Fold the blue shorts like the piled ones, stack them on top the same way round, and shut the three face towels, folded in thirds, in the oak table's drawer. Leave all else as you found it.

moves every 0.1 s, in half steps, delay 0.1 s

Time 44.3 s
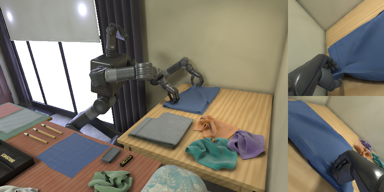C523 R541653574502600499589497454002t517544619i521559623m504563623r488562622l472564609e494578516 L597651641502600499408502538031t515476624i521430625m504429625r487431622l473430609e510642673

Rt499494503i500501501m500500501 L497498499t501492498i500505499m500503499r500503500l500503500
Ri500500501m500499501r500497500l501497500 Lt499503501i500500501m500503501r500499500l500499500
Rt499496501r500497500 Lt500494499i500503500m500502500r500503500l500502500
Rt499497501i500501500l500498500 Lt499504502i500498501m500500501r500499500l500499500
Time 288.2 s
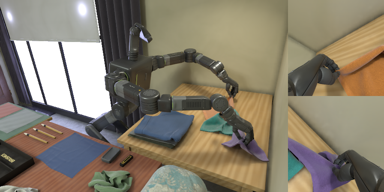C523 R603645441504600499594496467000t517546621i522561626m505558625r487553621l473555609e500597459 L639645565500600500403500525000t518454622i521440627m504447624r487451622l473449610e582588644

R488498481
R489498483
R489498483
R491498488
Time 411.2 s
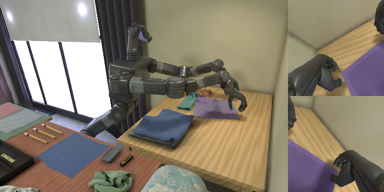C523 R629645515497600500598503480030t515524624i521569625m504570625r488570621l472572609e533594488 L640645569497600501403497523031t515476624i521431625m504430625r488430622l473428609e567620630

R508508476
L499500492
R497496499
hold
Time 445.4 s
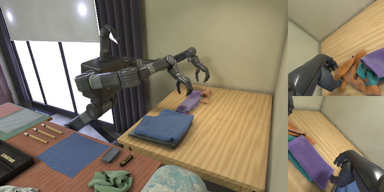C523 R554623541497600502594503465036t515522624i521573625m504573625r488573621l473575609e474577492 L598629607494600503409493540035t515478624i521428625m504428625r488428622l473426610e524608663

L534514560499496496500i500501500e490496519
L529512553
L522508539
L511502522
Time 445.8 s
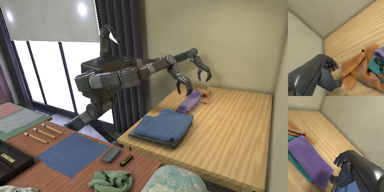C523 R554623541497600502594503465036t515522624i521573625m504573625r488573621l473575609e474577492 L605632618495600502408495538034t515478624i521429625m504429625r488429622l473426610e522607666

L503500507
hold
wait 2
R493496503499494496500t500499500r500501500 L496500500499496498500t500499500l499501500
R483496507498488490500t500498500i500501500m500501500r500502500l500502500 L491506499499492498500
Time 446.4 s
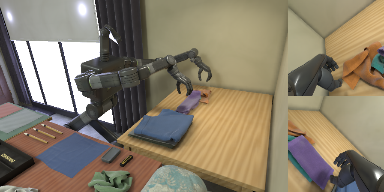C523 R554623541497600502594503465036t515522624i521573625m504573625r488573621l473575609e474577492 L606632620495600502408495538034t515478624i521429625m504429625r488429622l473426610e522607666

R475494512500480483500 L487512501499490496500i500501500
R469492514501476480500t500498500i500502500m500502500r500502500 L486516501500488496500i500499500
R467492515500472478500 L486520501500486496500i500501500m500501500
R466492518500472478500t500498500i500502500m500502500r500502500l500502500 L487520501500484496500i500499500m500499500r500501500l500501500
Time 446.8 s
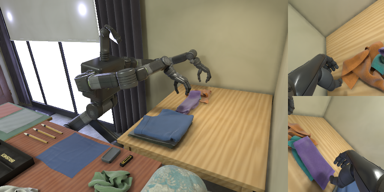C523 R550623543506600501597494476039t515520624i521574625m504574625r488575621l473577609e471577487 L605635620497600501406497533033t515477624i521429625m504429625r488429622l472427610e520609669

R466494518502470478500r500501500 L485520499499484496500t500495499i500502500m500501500
R466494518502470478500t500498500i500502500m500502500r500502500l500502500 L486520501498486494500t500499500
R465494516500472478500r500501500 L486520501498486494500t500496499
R465494516500472478500t500498500i500502500m500502500r500502500l500502500 L486520501499486496500t500501500m500501500
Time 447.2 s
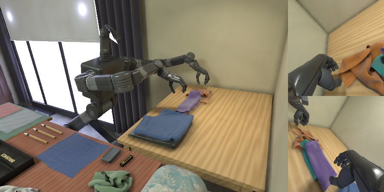C523 R544622547522597504597478498044t515518624i521576625m504576625r488577621l473579609e465580477 L602640621500600500402500522030t515475624i521430625m504430625r488430622l472428610e517611673

R467494515500472478500 L485518499499486496500
R469494514499472477500t500498500i500502500m500502500r500502500l500502500 L486520501500486496500r500501500l500501500
R468494517499470477500 L486520501500486494500
R468494517500472478500t501498500 L486518501500486496500
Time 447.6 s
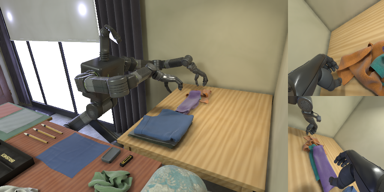C523 R539620550535593509592463515048t514516624i521578625m504578625r488579621l473581609e460583471 L600644621503600500401503512029t515475624i521431625m504431625r488430622l472428610e515613675

R473494513502476482500i500501500r500501500 L487516501499488496500
R478496509501482487500 L491512499499490498500
R486498503501490491500
hold
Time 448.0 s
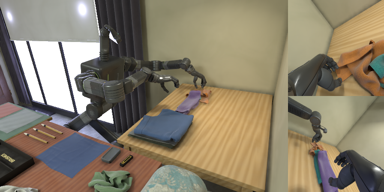C523 R535620553543589515585454528050t515514624i521579625m504579625r488580621l473581609e457586467 L598647621505600500400505505029t515475624i521431625m504431625r488431622l472428610e514614676

hold
hold
L496502500
L496506500
L496514500
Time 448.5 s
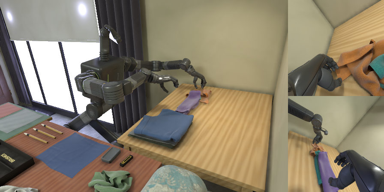C523 R535620553545588516583453529050t515514624i521579625m504579625r488580621l473581609e456587467 L598648621505600500400505504029t515475624i521431625m504431625r488431622l472428610e514614676

L496518500
L496522500
L496520500
L497516499
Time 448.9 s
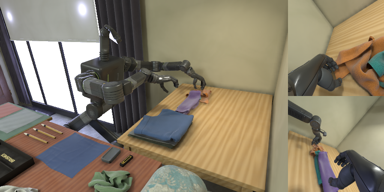C523 R535620553545588516583453529050t515514624i521579625m504579625r488580621l473581609e456587467 L598652621505600500400505505029t515475624i521431625m504431625r488431622l472428610e513615677

L497512499
hold
R498498501 Lt500498500i500501500r500504500l500505500
Lt500494499i500503500m500501500r500505500
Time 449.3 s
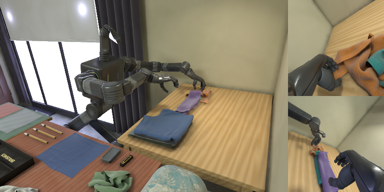C523 R534620553545588516583453529050t515514624i521579625m504579625r488580621l473581609e456587467 L598654621506600500400506505029t515475624i521431625m504431625r488431622l472428610e513616677

Lt501489498i500505499m500503499
Lt501491498i500505499r500503500l500502500
L496502500t500497499m500502500l500502500
Lt499501501i500501500r500502500l500502500
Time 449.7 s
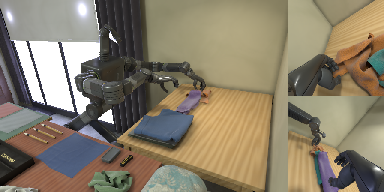C523 R535620553545588516583453529050t515514624i521579625m504579625r488580621l473581609e457587467 L598654621506600500400506505016t516466622i521435624m504434624r488436622l472434610e513616677

Lt500497500i500503500m500502501
L497502499500500500500t500495499i500504499m500503500l500502500
Lt501486495i500509498m500506499r500502500l500502500
L497502499499500498500t501485495i500509498m500506499r500503500l500503500
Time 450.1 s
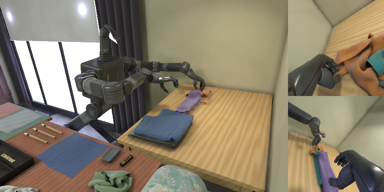C523 R535620553545588516583453529050t515514624i521579625m504579625r488580621l473581609e457587467 L598654621506600499400506505007t516460621i521440624m504437624r488438622l472436610e513616677

Lt502485494i500510497m500506498
L496500500501500497500t502486494i499510497m500505499r500503500l500503500
Lt502484493i499512496m500505499r500503500
L497500499501500497500t502482492i499513496m500505499l500502500
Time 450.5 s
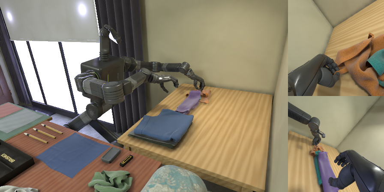C523 R535620553545588516583453529050t515514624i521579625m504579625r488580621l473581609e457587467 L598654621508600500400508505000t516456620i521441624m504442623r488442622l472440610e512616677

Lt503477488i499517494m500507498r500502500l500503500
R497498499 L498500501500500496500t503475486i499518493m501508497r500502500
L498502501500500496500t504473485i500520492m501509497r500503500l500503500
L498502501500500496500
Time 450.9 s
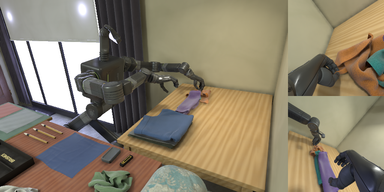C523 R535620553545588516583453529050t515514624i521579625m504579625r488580621l473581609e457587467 L598654621510599500401510505000t515456621i519442624m504443624r488444622l472442610e512616677

Lt503475487i499518493m500508497r500502500l500502500
L497502497499500498500t501478489i496517493r500502500l500502500
Lt501482492i496515495m500505499
Lt503475486i498520492m501507497r500502500l500502500
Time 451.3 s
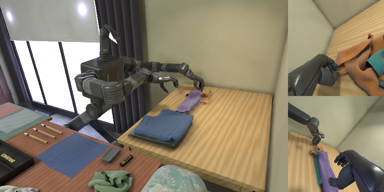C523 R535620553545588516583453529050t515514624i521579625m504579625r488580621l473581609e457587467 L598654621512599499401512504000t517455621i522442625m504445624r488447622l472445610e511617678

Lt504469481i497524489m501509496
Lt505468480m501510495
Li498525489
Lr500501500
L497502499t503468480l500501500
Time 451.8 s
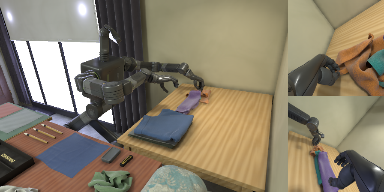C523 R535620553545588516583453529050t515514624i521579625m504579625r488580621l473581609e457587467 L598654621513599499401513504000t517454621i523442626m504446624r488448622l472447610e511617678

Lt504467479m501510495r500501500
Li497526488
Lr500501500l500501499
hold
L496502501
L497496508501502502500
L496486517501504504500
L496472529502506506500
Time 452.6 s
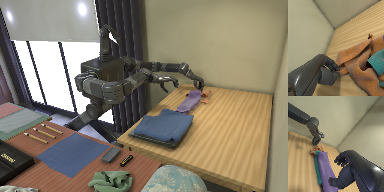C523 R535620553545588516583453529050t515514624i521579625m504579625r488580621l473581609e457587467 L598654621512599499401512505000t517454622i522442626m505446624r488450622l472448609e511616679

L497458536500508506500
L497450537500512506500
L499446535500514506500
L500444532502516506500
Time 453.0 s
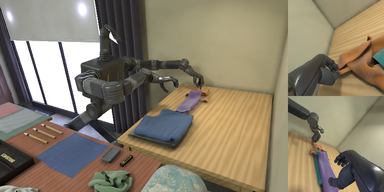C523 R535620553545588516583453529050t515514624i521579625m504579625r488580621l473581609e457587467 L598647628508600499401508511000t517454622i522442626m505446624r488450622l472448609e510611683

L502444532501516504500
L502442527501518504500e500474506
L502440523501518504500
L501438514501518502500
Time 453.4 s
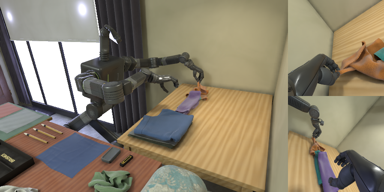C523 R535620553545588516583453529050t515514624i521579625m504579625r488580621l473581609e457587467 L598637634504600499403504523000t517454622i522442626m505447624r488450622l472448609e510606684

L501438508500518500500
L500440504499520498500
L501436502499520496500
L500436500499520496500
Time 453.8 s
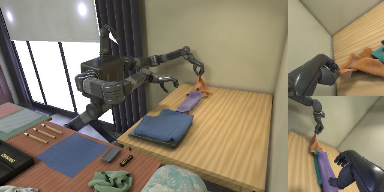C523 R535620553545588516583453529050t515514624i521579625m504579625r488580621l473581609e456587467 L599627636504600499406504533000t518454622i522442626m505447624r488450622l472448609e511604683

L500436500499520496500
L501436497499522496500
L500438496497522497500
L501440491497522497500
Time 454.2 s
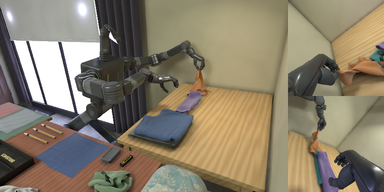C523 R535620553545588516583453529050t515514624i521579625m504579625r488580621l473581609e456587467 L600613636506600496412507547000t518454621i522442626m505447624r488450622l472448609e514601680

L501440487496522495500
L501438480497522493500
L499440475497522493500
L499448475498520494500
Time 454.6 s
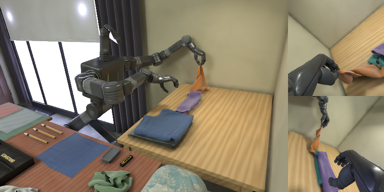C523 R535620553545588516583453529050t515514624i521579625m504579625r488580621l473581609e456587467 L601602633509599493421511560000t518454621i522442626m505447624r488450622l472448609e518598675

L500460478497516497500
L499474487497510499500
hold
hold
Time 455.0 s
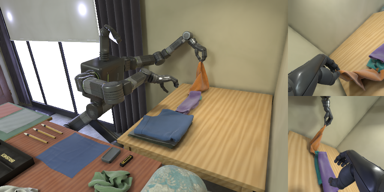C523 R535620553545588516583453529050t515514624i521579625m504579625r488580621l473581609e457587467 L601596630510599490427514566000t518454621i522441626m505447624r488450622l472448609e520596672

hold
hold
hold
hold
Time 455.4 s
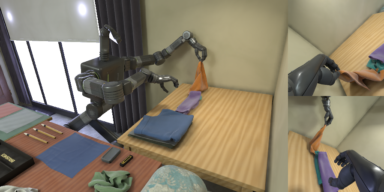C523 R535620553545588516583453529050t515514624i521579625m504579625r488580621l473581609e457587467 L601596630510599490427514567000t518454621i522441626m505447624r488450622l472448609e520596671

hold
hold
hold
hold
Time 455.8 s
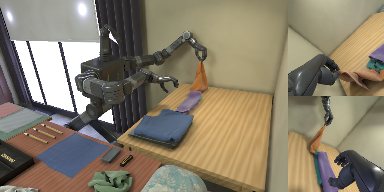C523 R535620553545588516583453529050t515514624i521579625m504579625r488580621l473581609e457587467 L601596630510599490427514567000t518454621i522441626m505447624r488450622l472448609e520596671

hold
hold
hold
hold
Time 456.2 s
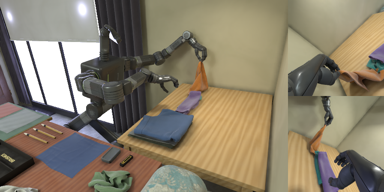C523 R535620553545588516583453529050t515514624i521579625m504579625r488580621l473581609e457587467 L601596630510599490427514567000t518454621i522441626m505447624r488450622l472448609e520596671

R492498495t500501500 L487492494500504500500
R487496488r500499500l500499500 L474488489499508498500
R479496480t500506500i500497500m500499500 L460482481499512498500
R475496475t500502500i500498500m500498500r500498500 L453478478499514498500
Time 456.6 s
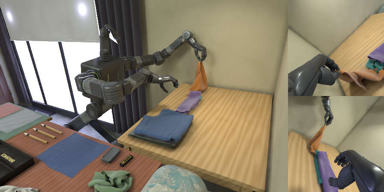C523 R534620552545588516583453529049t515515624i521579625m504579625r488580621l473581609e456587466 L599595629510599490428514568000t518454621i522441626m505447624r488450622l472448609e520596672

R473496474t500505500i500497500 L451478474499516498500e491496514
R475496475t500499500i500499500r500498500l500499500 L450482472500516500500
R476496477r500499500 L450486470500518500500
R475498480t500499500m500499500r500499500l500498500 L449488468500518500500
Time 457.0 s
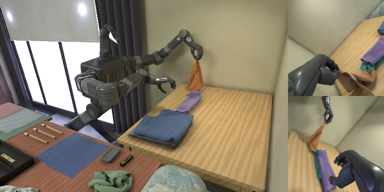C523 R529619547545588516583453529044t515518624i521576625m504577625r488577621l473580609e449587461 L589592624510599489437515576000t518454621i522441626m505447624r488450622l472448609e518596675

R475496480 L451490468500518500500
R476496482t500501500i500499500m500499500r500499500 L453492467500518500500
R478496481t500504500i500498500 L450492466501520502500
R478498483t500501500m500499500r500499500l500499500 L449494464501520502500
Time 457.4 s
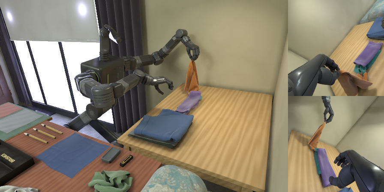C523 R525619543545588516583453529043t515518624i521576625m504576625r488577621l473578609e444587458 L580590617509599488446515583000t518454621i522441626m505447624r488450622l472448609e517597676

R478496483t500504499i500498500m500499500r500499500 L451494461501520502500
R479496485t500499500i500499500m500499500r500499500 L454496460501520502500
R479496485t500499500m500499500r500499500 L458494458501520502500
R479498485t500499500m500499500r500499500l500499500 L460496458500520500500
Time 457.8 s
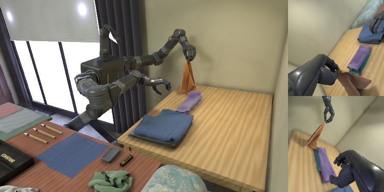C523 R521619540545588516583453529039t515520624i521574625m504575625r488576621l473578609e440587455 L571590610506599487458514590000t518454621i522441626m505447624r488450622l472448609e518598675

R479498485r500499500 L461496455500518500500
R479498485t500501500i500499500m500499500r500499500l500498500 L463500454503518501500
R481496484t500504500i500498500r500499500 L464500452503518501500
R481496484t500501500i500499500m500499500r500499500 L467504453503518501500
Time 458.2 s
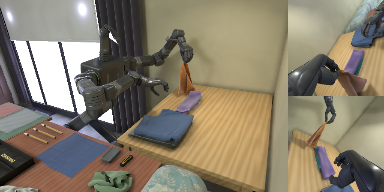C523 R517619538545588516583453529038t515520624i521573625m504574625r488574621l473576609e435587453 L565590602504599488469513594000t518454621i522441626m505447624r488450622l472448609e521599671

R481496484t500504500i500498500m500499500r500499500 L468506450503518501500
R481498484t500499500i500499500r500499500 L469506452503516501500
R484498487i501500500 L473504457503514501500
R487498490i500501500 L477504468502510499500
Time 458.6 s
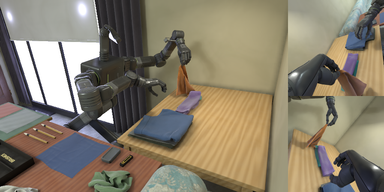C523 R514619535545588516583453529034t516523624i521572625m504573625r488573621l473576609e432587452 L559591594502599489479511597000t519454621i522441626m505448624r488450622l472448609e523600667

L486502482500506500500
R495498498 Le502496499
hold
hold
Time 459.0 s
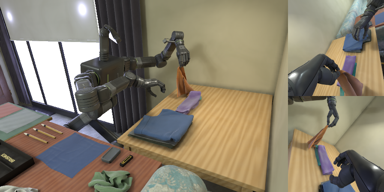C523 R513619534545588516583453529036t515521624i521572625m504573625r488573621l473576609e430587451 L557592590502599489483511598000t519454621i522441626m505448624r488450622l472448609e524600665

L497496499
hold
hold
hold
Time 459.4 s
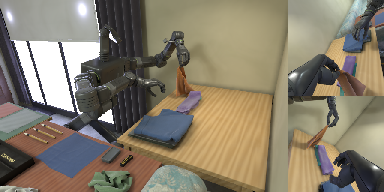C523 R513619534545588516583453529036t515521624i521572625m504573625r488573621l473576609e430587451 L557592589502599489483511598000t519454621i522441626m505448624r488450622l472448609e524600665

hold
hold
hold
hold
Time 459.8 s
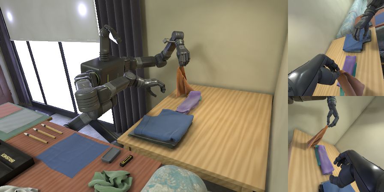C523 R513619534545588516583453529036t515521624i521572625m504573625r488573621l473576609e430587451 L557592589502599489483511598000t519454621i522441626m505448624r488450622l472448609e524600665

hold
hold
hold
hold
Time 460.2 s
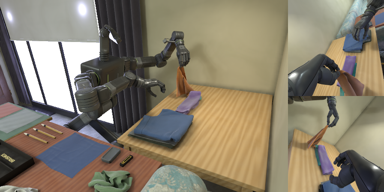C523 R513619534545588516583453529036t515521624i521572625m504573625r488573621l473576609e430587451 L557592590502599489483511598000t519454621i522441626m505448624r488450622l472448609e524600665

hold
hold
hold
hold
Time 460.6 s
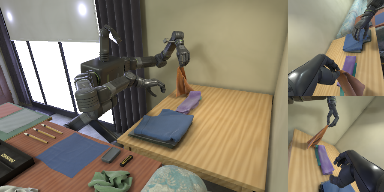C523 R513619534545588516583453529036t515521624i521572625m504573625r488573621l473576609e430587451 L557592590502599489483511598000t519454621i522441626m505448624r488450622l472448609e524600665

L494502490
L489508476
L484516463
L483522457
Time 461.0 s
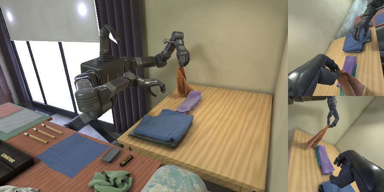C523 R513619534545588516583453529036t515521624i521572625m504573625r488573621l473576609e430587451 L556593587502599489483511598000t519454621i522441626m505448624r488450622l472448609e524600664

L489526455
L494528457
L501528459
L508530460500498500500
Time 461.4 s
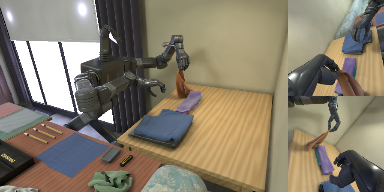C523 R513619534545588516583453529036t515521624i521572625m504573625r488573621l473576609e430587451 L554598580501599489483511598000t519454621i522441626m505448624r488450622l472448609e525603661

L516532459500496500500
L521534460
L522534462499496498500
L522534463
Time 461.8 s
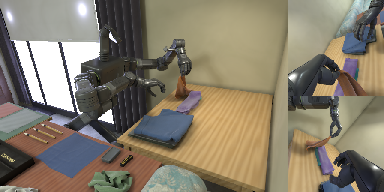C523 R513619534545588516583453529036t515521624i521572625m504573625r488573621l473576609e430587451 L558605571502599489481511598000t519454621i522441626m505448624r488450622l472448609e527606655

L524534467502496499500
L526532468
L524532469
R498498501 L524534469500496500500
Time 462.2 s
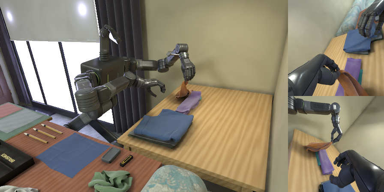C523 R513619534545588516583453529036t515521624i521572625m504573625r488573621l473576609e430587451 L562612565502599490479510597000t519454621i522441626m505448624r488450622l472448609e528608651

L524534469
L527534470502496499500
L527534470502496499500
L528534472
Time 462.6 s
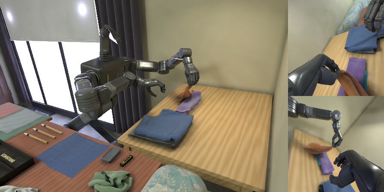C523 R513619534545588516583453529036t515521624i521572625m504573625r488573621l473576609e430587451 L568620558502600491477509597000t519454621i522441626m505448624r488450622l472448609e529611644

L528536472500496500500
L528536474
L528534474502496499500
L530532473502496499500
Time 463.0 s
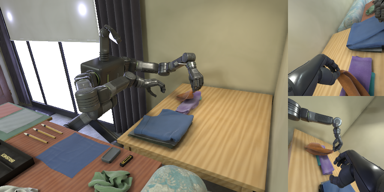C523 R513619534545588516583453529036t515521624i521572625m504573625r488573621l473576609e430587451 L574627553502600491475509596000t519454621i522441626m505448624r488450622l472448609e530613638

L530532473502496499500
L531534475500496500500
L531534475500494500500
L530534478
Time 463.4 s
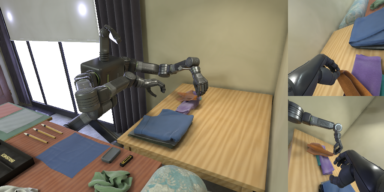C523 R513619534545588516583453529036t515521624i521572625m504573625r488573621l473576609e430587451 L580634548501600493472507596000t519454621i522441626m505448624r488450622l472448609e530614632

L529534476502496499500
L530536478502496499500
L530536478502494499500
L529538480502494499500
